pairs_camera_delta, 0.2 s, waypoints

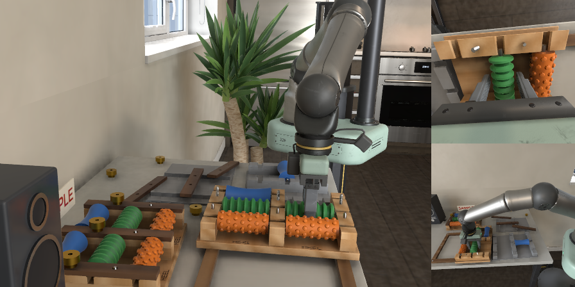R 175 130 910, -2 96 27, -13 26 -96, 50. Base. Camera 409, 2 -97 -26

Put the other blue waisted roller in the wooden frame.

position x=+0 y=-13 z=-4 | base forward=+0 left=+0 turn_left=+0.0
